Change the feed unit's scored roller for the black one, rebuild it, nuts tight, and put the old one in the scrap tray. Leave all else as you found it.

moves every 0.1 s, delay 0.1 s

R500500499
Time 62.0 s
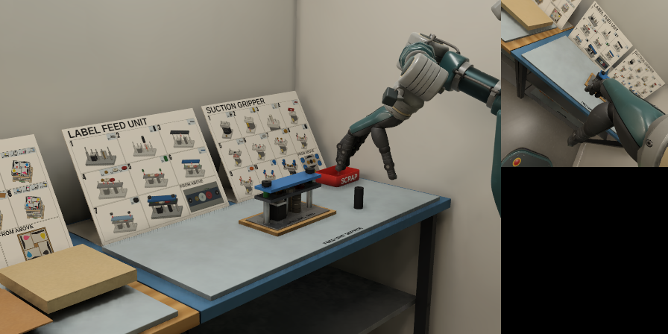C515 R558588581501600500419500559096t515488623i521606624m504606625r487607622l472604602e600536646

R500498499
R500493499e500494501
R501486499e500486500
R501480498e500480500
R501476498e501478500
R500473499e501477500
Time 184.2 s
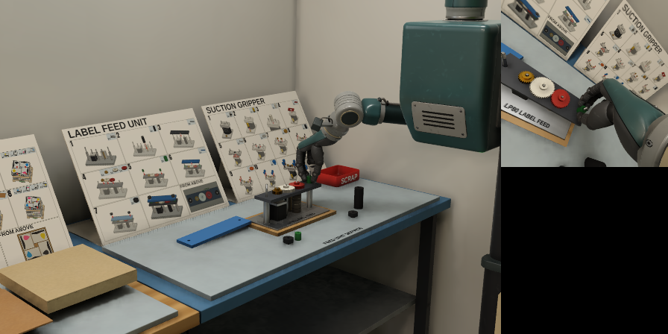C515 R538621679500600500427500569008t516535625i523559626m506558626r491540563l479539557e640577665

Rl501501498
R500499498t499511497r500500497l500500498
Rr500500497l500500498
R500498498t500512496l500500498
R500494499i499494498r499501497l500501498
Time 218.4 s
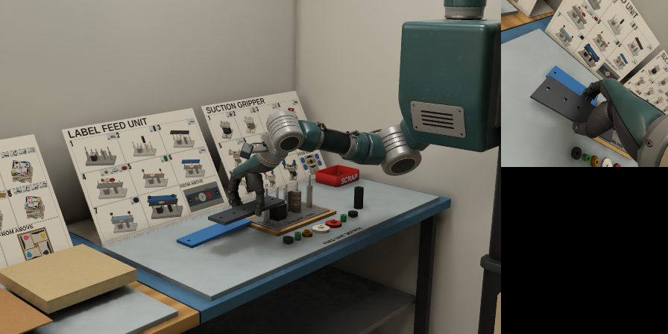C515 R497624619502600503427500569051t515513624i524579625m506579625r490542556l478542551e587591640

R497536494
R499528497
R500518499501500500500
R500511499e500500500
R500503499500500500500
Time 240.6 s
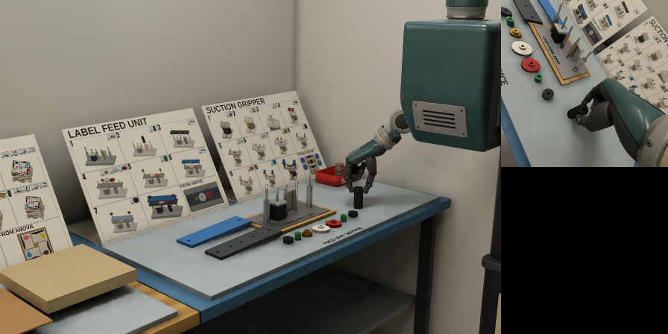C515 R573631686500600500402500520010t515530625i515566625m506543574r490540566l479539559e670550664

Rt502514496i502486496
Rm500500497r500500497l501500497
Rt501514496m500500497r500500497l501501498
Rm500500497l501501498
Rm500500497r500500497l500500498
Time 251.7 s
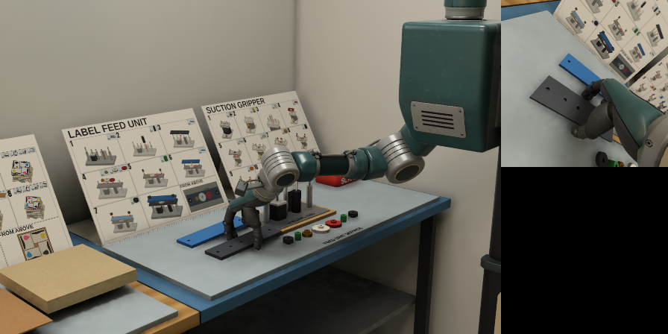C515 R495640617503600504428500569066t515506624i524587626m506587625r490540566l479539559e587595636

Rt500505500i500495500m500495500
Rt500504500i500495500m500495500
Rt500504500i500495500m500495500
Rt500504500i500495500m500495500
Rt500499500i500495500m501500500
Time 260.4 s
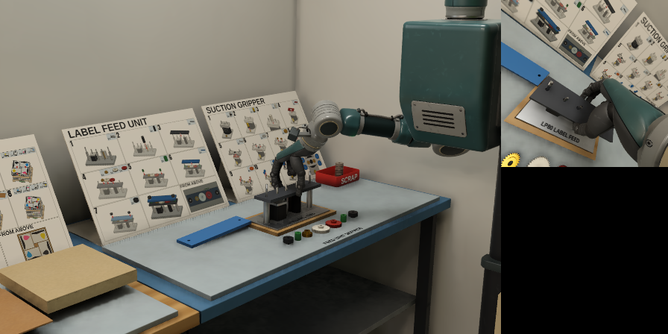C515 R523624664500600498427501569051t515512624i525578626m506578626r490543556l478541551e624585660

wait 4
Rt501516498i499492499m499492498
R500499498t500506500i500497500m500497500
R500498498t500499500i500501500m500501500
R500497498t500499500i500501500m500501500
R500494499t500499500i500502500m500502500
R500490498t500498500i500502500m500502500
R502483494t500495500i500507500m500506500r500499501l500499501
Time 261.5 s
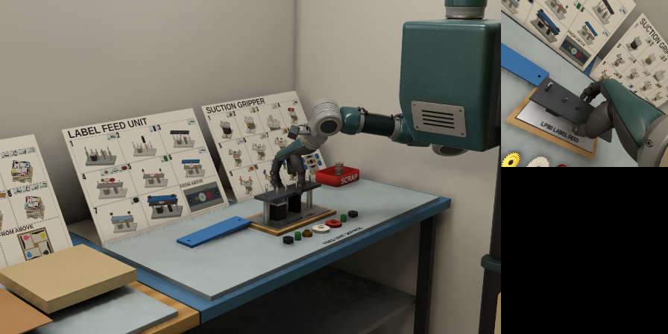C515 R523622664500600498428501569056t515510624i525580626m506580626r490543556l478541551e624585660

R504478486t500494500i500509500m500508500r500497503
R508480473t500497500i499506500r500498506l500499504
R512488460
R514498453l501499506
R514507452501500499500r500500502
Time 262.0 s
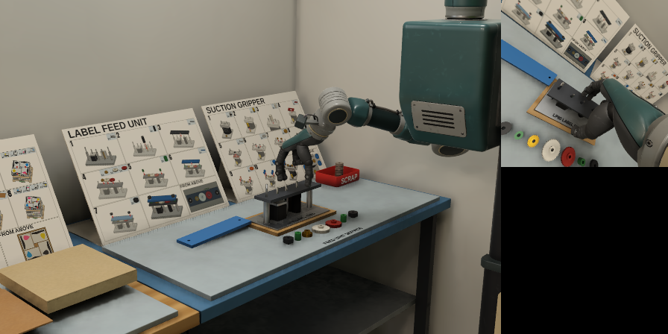C515 R527614652499600498428501569068t515505624i524588626m506588626r490540562l478540555e624585660

R513518456r500500502l501499504e504514487
R512528462r500500502l500500502e507514486
R508534473r500500502e510513486
R505535483r500500502e510511488
R502529492
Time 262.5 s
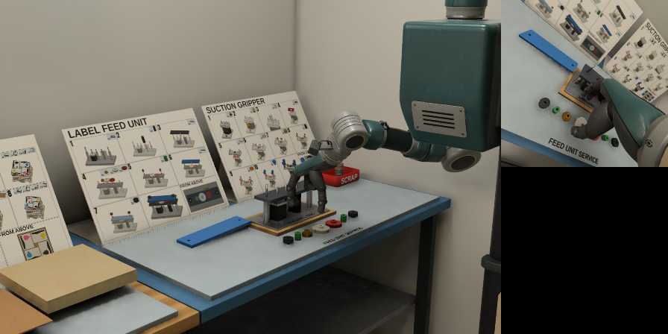C515 R534628633500600499428501569068t515505624i524588626m506588626r490540565l478539559e627593651

R501520497
R500510498
hold
hold
R500499499
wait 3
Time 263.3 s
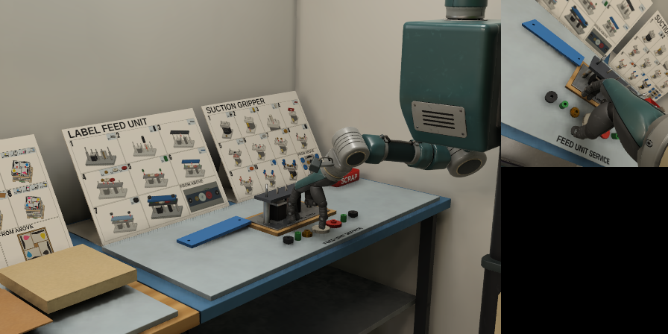C515 R534634633500600499428501569068t515505624i524588626m506588626r490540566l478539560e628595650

hold
Rt500498500i499503500m500495498
Rt500493500i497509500m499477490
Rt500487500i494514499m499463472
Rt500486499i493513498m500464460
Rt500490498m501480462
Rm501493478
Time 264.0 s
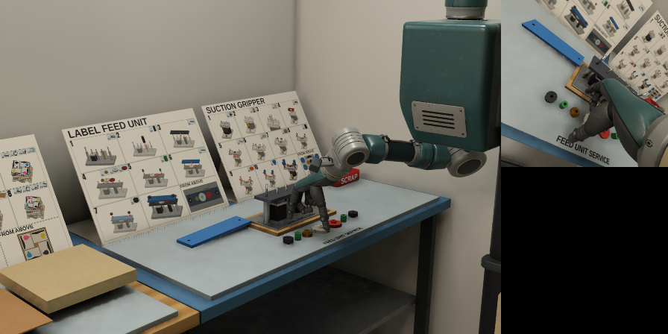C515 R534634633500600499428501569070t515491624i517604624m505547590r490540566l478539560e628595650

hold
Rm500500497
Rm500500498
hold
Rt500507502i499498501
R500501499t500513501i499492501
R500502499t500515500i500489501
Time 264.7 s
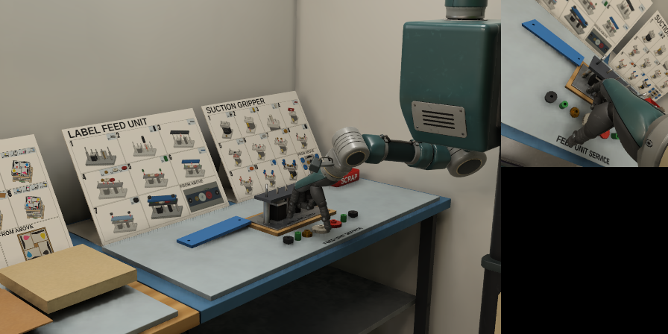C515 R534634633500600499428501569067t515491624i515603625m506544574r490540566l478539560e628595650

R500503499501500500500t500512496i500487497
R500503499t500510491i500488491
R500503499t501512484i501488484
R500503499t501509486i501489486
R500503499t501511491i501490492
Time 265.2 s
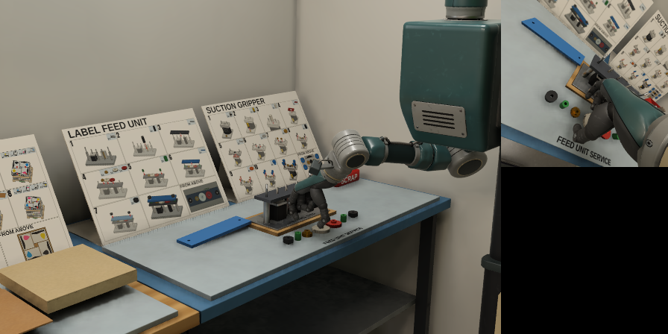C515 R534635633500600500427500569037t516511615i515582616m506544574r490540566l478539560e628595649

R500502499t499501499i499500501
R500502499t500506498i501496498m500500498r500500498l501500498
R500502499t500503499i501497498m500499500r500500501l501500500
R500503499t500501499i500502500m500499500r500500501
R500503499i500499500m500500501l500500501
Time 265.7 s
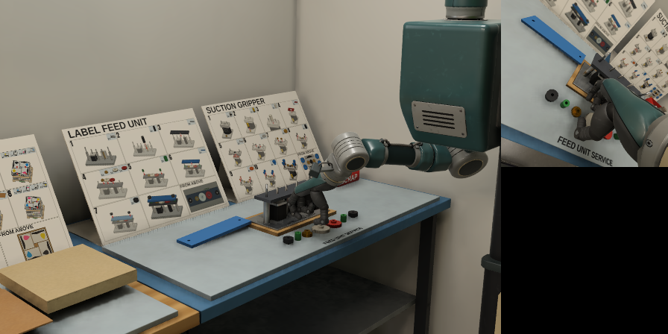C515 R534637633500600500427500569022t516521606i517573607m506543574r490540566l479539559e629595649

R500503499t500498500
R499502499t500501500i500494498m500501499r500500499l500500499
R499503499t501505499i501494498m500500497r500500497l500500497
R500503499t500501500i500500501m500500501r500501500l500499500
R500508499t500501500m500500501r500500501l500500501
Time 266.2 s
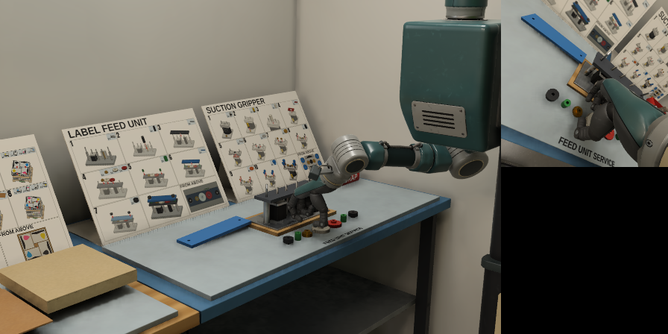C515 R534638633500600500428500569019t517523606i517569606m506544572r490540564l479539558e629596649

R500513499i499503501m500500502
R500515499i500501500
R500512499
R500507499
R500504499
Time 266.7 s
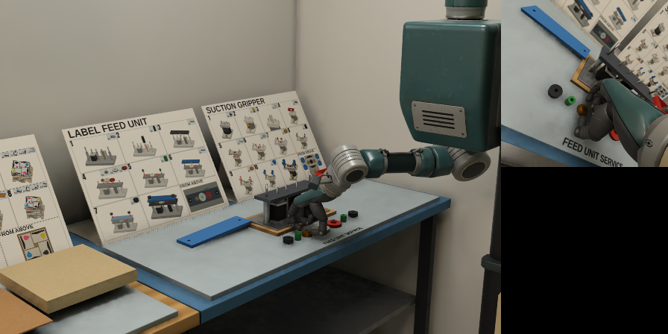C515 R534644633500600500427500569020t516523606i517572608m506543574r490540566l479539559e630597647

hold
hold
Rt501502500i500498500
Rt501505500i500495500
hold
Ri501495500
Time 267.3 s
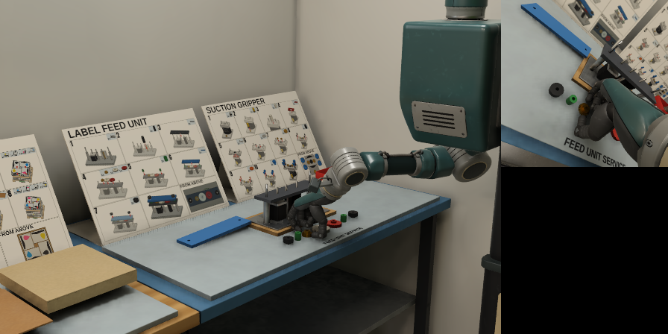C515 R534645633500600500427500569017t517524606i517569608m506543574r490540566l479539559e630597647

Ri501495500
Rt500502500i501495500
Rt500502500i500495500
Rt500499500i500499500
Rt500501499i500498498m500500499r500500499
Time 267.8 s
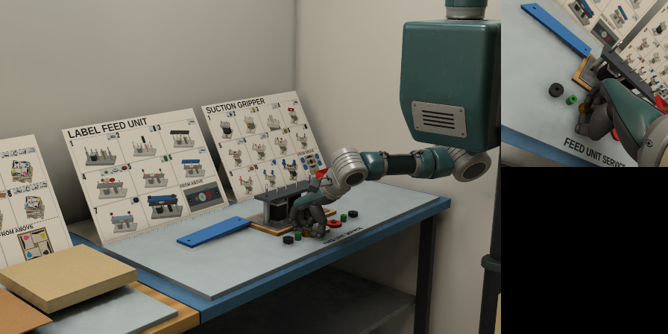C515 R533645633500600500427500569010t517528607i518563608m506543574r490540566l479539559e630597647

Rt501504498i501496497m500500497r500500497l500500497
Rt501506498i501494497l501500497
Ri501495498m500500497r500500497
Rt500505498i501493498m500500497r500500497l501501498
Rm500500497l501500498
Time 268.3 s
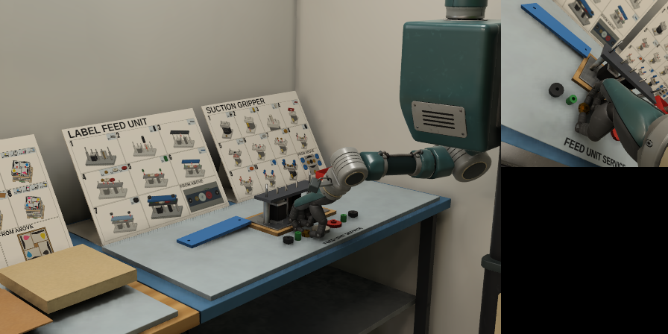C515 R534645633500600500427500569009t518529606i518563608m506544571r490540563l479539556e630597647

R500500499m500500497r500500497l500500498
Rm500500497r500500497l500500498
hold
R500499499m500500497r500501498l500501498
R500495499
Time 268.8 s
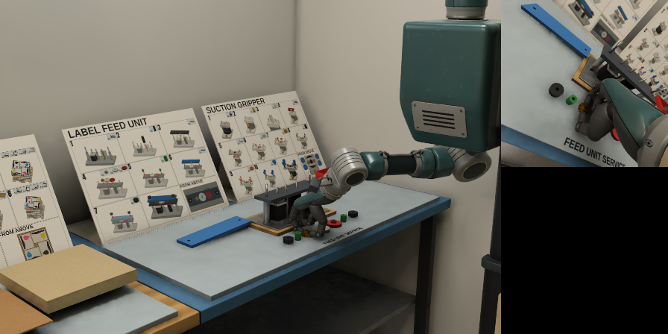C515 R534645633500600500427500569008t518530606i518563608m506544566r490540559l479540553e630597647

R500487500e499495506
R499476501t499504498i501492496m500501498r499501499l500501499e497492509
R495466505e492491512
R488459513
R482459522500499500500r500501499
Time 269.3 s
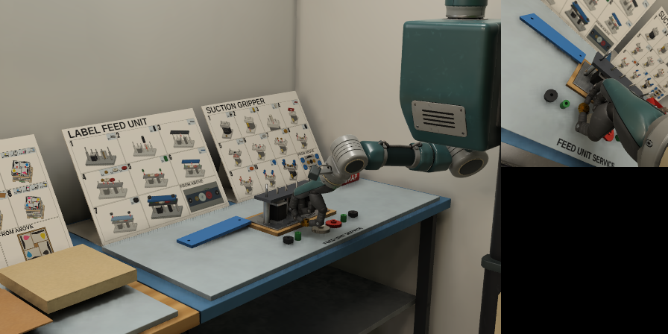C515 R532634635500600500427500569009t518530606i518563608m506545563r490541557l478541552e626593651

R477464529
R475471533
R474476533
R477483529
R483493521e489491507
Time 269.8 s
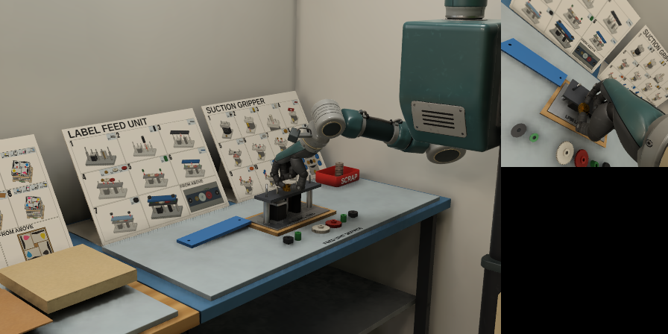C515 R520618651500600500427500568009t517530606i518563608m506545563r490542556l478542551e616587658

R490500513e495494504
R496504505e499498501
R499503500
hold
hold
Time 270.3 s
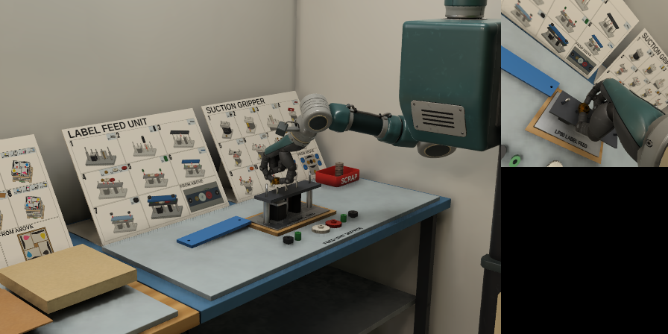C515 R516619656500600500427500568009t517530606i518563608m506545563r490542556l478542551e614585658

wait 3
R500500499
R501502499
R501503499
R501503498
R500503498
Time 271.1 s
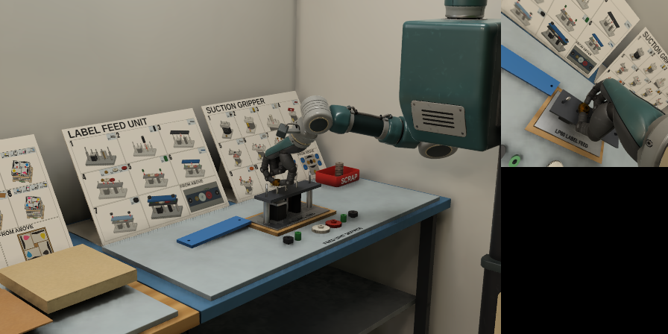C515 R516620656500600500427500568009t517530606i518563608m506545563r490542556l478542551e615586658

R500505499
R500505499
R500505499
R500505498
R500506498
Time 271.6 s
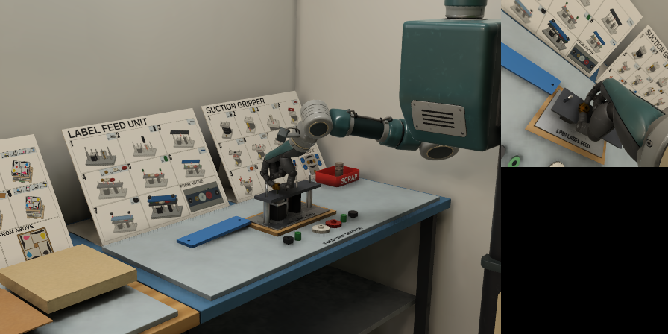C515 R516623656500600500427500568009t517530606i518563608m506545563r490542556l478542551e615587657

R500506499
R500505499
R500505499
R500504499
hold
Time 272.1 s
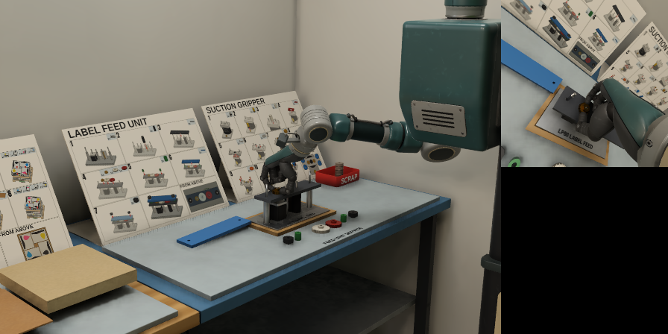C515 R516625656500600500427500568009t517530606i518563608m506545563r490542556l478542551e616587657

R500499499
hold
hold
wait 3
Rt500502499i501496498
R500499498t500500499i500499500
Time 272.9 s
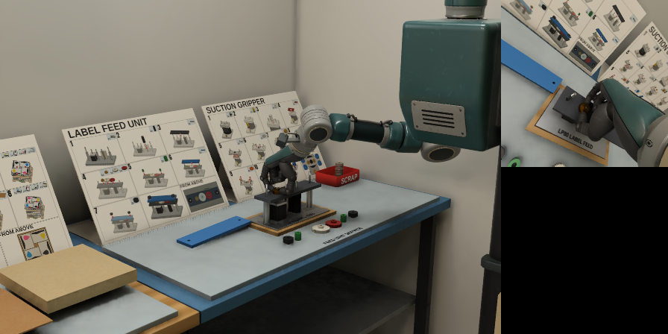C515 R516625656500600500427500568009t517530607i518563608m506545563r490542556l478542551e616587657

R500498498t500499500i500501500
R500497499t500498500i500502500
R500494499t500497500i500502499
R501491498t500497500i500503499
R507485495t499494501i499507500m500499504r500499503l500499501
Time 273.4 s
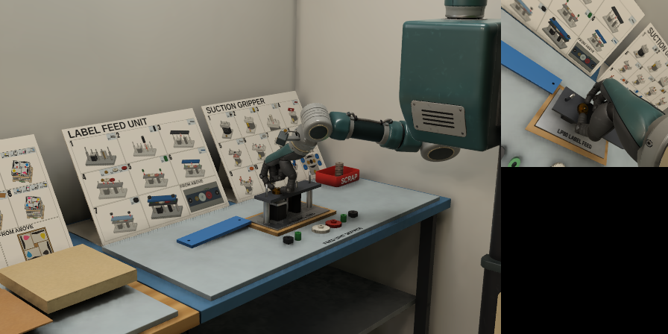C515 R516623656500600500427500568014t518527606i518566608m506545563r490542556l478542551e615587657

R514481490t499498500i499503500m500499507l501497503
R527489483t499494500i499506500m500498507r500497504l501498505
R537503477500501500500t499492500i499509500m500500506r500499506
R543516474m500500504l500500503
R542524474m500501503e540504493
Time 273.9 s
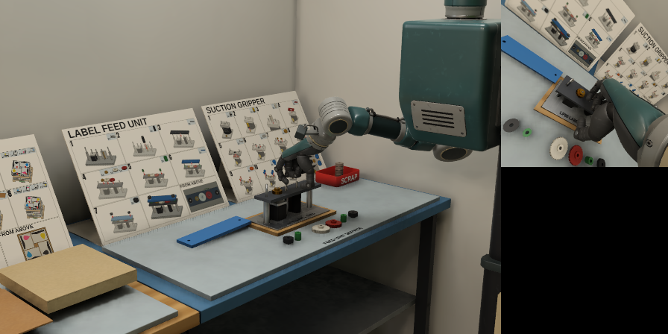C515 R531621648499600500428499569029t516517607i516577608m506543572r490540564l479539557e628588657

R534532479r500500502l500500502e535503492
R524536485r500500502e527504490
R513532491m500500501l500500502e517505491
R506524495e508503494
R501512498
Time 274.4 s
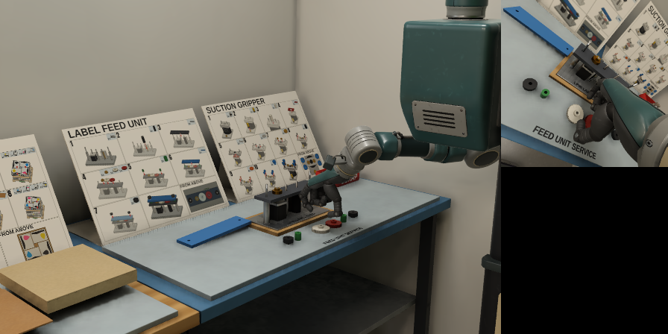C515 R542637642500600500428500569031t516515607i516579608m506544574r490540566l478539559e640590652

hold
R500500499
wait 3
R501503499
R502508499
R501512499
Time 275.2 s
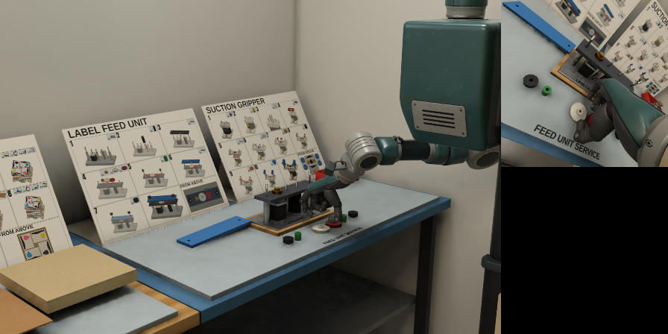C515 R543639642500600500428500569031t516515607i516579608m506544574r490540566l478539559e641591652

R500513499
R500512499
R500509499501500500500
R500506499
R500503498
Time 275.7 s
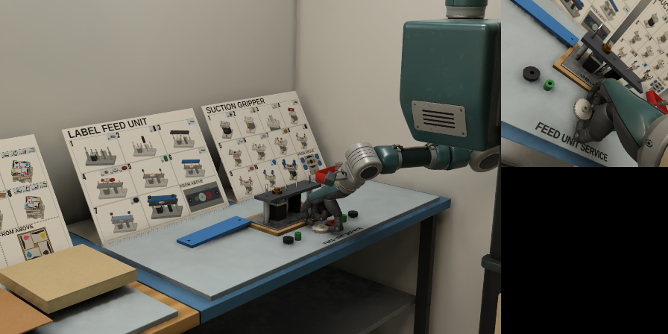C515 R543644642500600500428500569031t516515607i516579608m506544574r490540566l478539559e641592650

R500501499
R500501499
Rt500502500i500497500
Rt501505500i501495500
hold
Rt501505500i501495500
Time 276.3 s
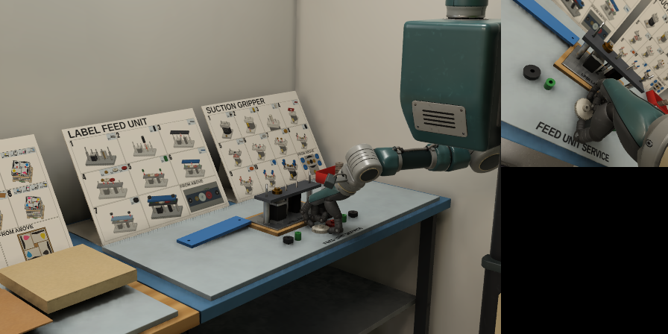C515 R543645642500600500428500569027t516517607i516575608m506544574r490540566l478539559e641592650

Ri500495500
Rt500501499i500498499m500500499
Rt500504499i500496498m500500497r500501498l501500498
Rt500506499i501495498r500500497
Rt500504499i500497499m500500497r500500497l501501497
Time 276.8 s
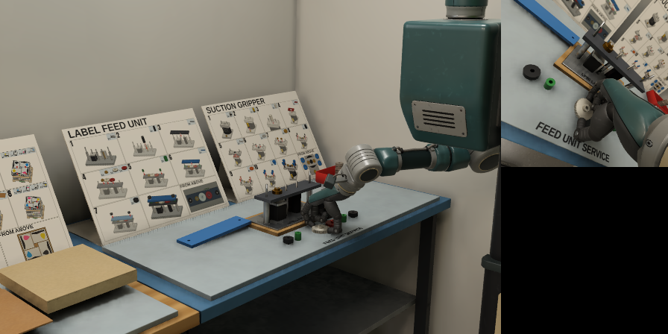C515 R543645642500600500428500569024t516519606i517573607m506544572r490540564l479539558e641592650

Rt500502500i500499500m500500497r500500497
Rm500500497r500500497l500500498
Rm500500497r500500497l500500498
Ri500498499r500501498
hold
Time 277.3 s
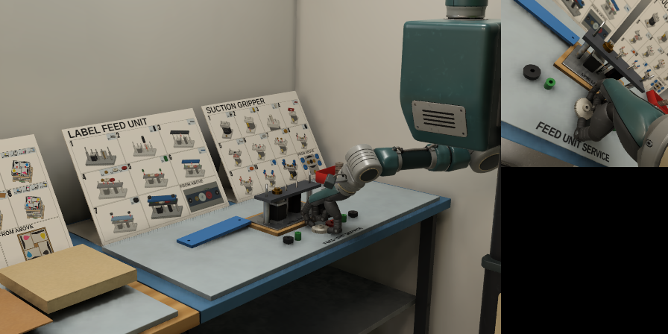C515 R543645642500600500428500569024t516520607i516574608m506544568r490540560l479540555e641592650

R500496499
R500491499t500502499i500496499l500501499
R498480500t500503499i501496499m500501499r500501499
R497469501t500502499
R491460507i500497500m500500499e489489514
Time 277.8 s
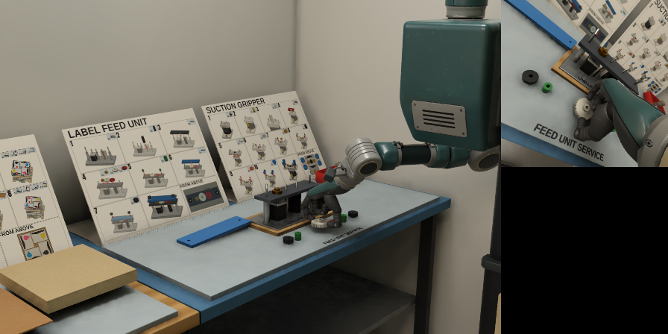C515 R542638642500600500428499569024t516520606i517573607m506544567r490542559l479541554e640591652

R484456515
R475460523
R470468527
R468476530
R469482529
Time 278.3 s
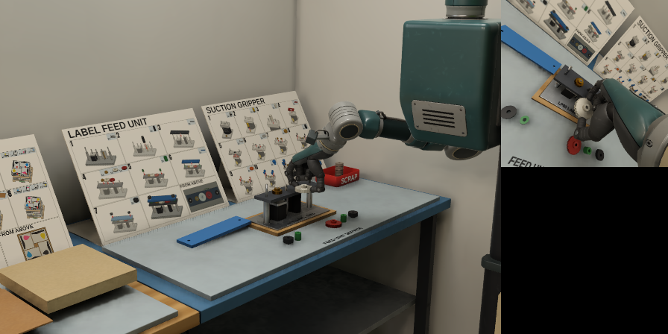C515 R529620655500600500428500569024t516520606i516574608m506544566r490542559l479541554e627586659

R476491523
R484499515t500502500i501496499
R493504507e496497503
R497504501500500501500
Ri500497499m500500501
